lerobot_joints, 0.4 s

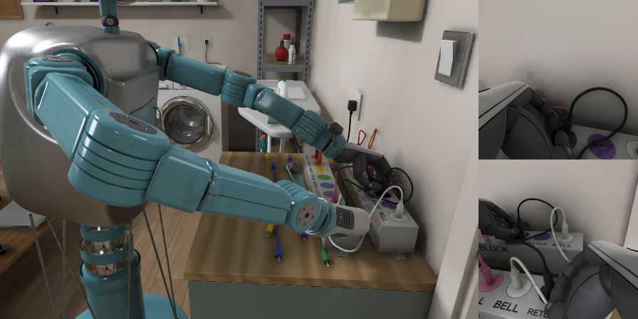R joints 92 54 -110 89 -93 8 -123, 613 -203 32, 7 70 -71, 100 -9 1, 0, tips 19 41 103, 20 51 104, 6 45 63. L joints 85 -5 -92 47 28 -42 125, 722 -95 67, 35 -62 -70, -88 -48 -2, 0, tips 19 -36 106, 19 -56 107, 7 -45 63. Torso joints 245. Base. Camera 446 -841 436, -7 93 -37, 100 7 0
{"right_j1.pos": 92.3, "right_j2.pos": 53.6, "right_j3.pos": -110.1, "right_j4.pos": 88.9, "right_j5.pos": -93.3, "right_j6.pos": 7.6, "right_j7.pos": -123.3, "right_grip.pos": 0, "right_thumb_x.pos": 19.2, "right_thumb_y.pos": 41.2, "right_thumb_z.pos": 103.4, "right_index_x.pos": 19.9, "right_index_y.pos": 50.6, "right_index_z.pos": 104.0, "right_middle_x.pos": 6.4, "right_middle_y.pos": 44.9, "right_middle_z.pos": 62.7, "left_j1.pos": 85.4, "left_j2.pos": -4.8, "left_j3.pos": -91.6, "left_j4.pos": 47.2, "left_j5.pos": 28.0, "left_j6.pos": -42.3, "left_j7.pos": 124.9, "left_grip.pos": 0, "left_thumb_x.pos": 18.8, "left_thumb_y.pos": -35.6, "left_thumb_z.pos": 106.2, "left_index_x.pos": 18.7, "left_index_y.pos": -55.8, "left_index_z.pos": 107.1, "left_middle_x.pos": 6.7, "left_middle_y.pos": -44.7, "left_middle_z.pos": 62.6, "t1.pos": 245.0, "forward.pos": 0.0, "left.pos": 0.0, "turn_left.pos": 0.0}

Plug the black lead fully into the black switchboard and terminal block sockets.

{"right_j1.pos": 92.3, "right_j2.pos": 53.6, "right_j3.pos": -110.0, "right_j4.pos": 89.0, "right_j5.pos": -92.2, "right_j6.pos": 7.8, "right_j7.pos": -124.5, "right_grip.pos": 13, "right_thumb_x.pos": 16.8, "right_thumb_y.pos": 25.1, "right_thumb_z.pos": 107.9, "right_index_x.pos": 17.9, "right_index_y.pos": 63.5, "right_index_z.pos": 107.3, "right_middle_x.pos": 6.4, "right_middle_y.pos": 43.9, "right_middle_z.pos": 70.7, "left_j1.pos": 85.5, "left_j2.pos": -4.9, "left_j3.pos": -91.4, "left_j4.pos": 47.3, "left_j5.pos": 28.6, "left_j6.pos": -42.7, "left_j7.pos": 124.3, "left_grip.pos": 0, "left_thumb_x.pos": 18.3, "left_thumb_y.pos": -36.6, "left_thumb_z.pos": 104.8, "left_index_x.pos": 18.7, "left_index_y.pos": -57.3, "left_index_z.pos": 105.6, "left_middle_x.pos": 6.2, "left_middle_y.pos": -43.7, "left_middle_z.pos": 71.3, "t1.pos": 244.6, "forward.pos": 0.1, "left.pos": 0.1, "turn_left.pos": 0.0}
